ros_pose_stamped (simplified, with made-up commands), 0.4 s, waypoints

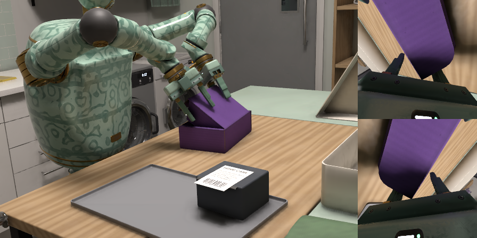R 496 -10 120, 54 11 -83, 60 65 47, 64. L 493 166 118, 53 -12 -84, -60 65 -47, 66. Base. Camera 1077 -1191 459, -47 84 -26, 88 47 -6
right_pose: {position: {x: 0.4957, y: -0.0103, z: 0.1199}, orientation: {x: 0.385, y: 0.877, z: 0.166, w: 0.235}}
right_gripper: {position: 0.0644}
left_pose: {position: {x: 0.4934, y: 0.1663, z: 0.1184}, orientation: {x: -0.387, y: 0.878, z: -0.167, w: 0.229}}
left_gripper: {position: 0.0661}
base: {forward: 0.0000, left: 0.0000, turn_left: 0.000}

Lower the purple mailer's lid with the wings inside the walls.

right_pose: {position: {x: 0.4682, y: -0.0623, z: 0.1286}, orientation: {x: 0.448, y: 0.857, z: 0.151, w: 0.204}}
right_gripper: {position: 0.0642}
left_pose: {position: {x: 0.5029, y: 0.1725, z: 0.1163}, orientation: {x: -0.303, y: 0.921, z: -0.131, w: 0.208}}
left_gripper: {position: 0.0657}
base: {forward: 0.0001, left: -0.0001, turn_left: 0.000}
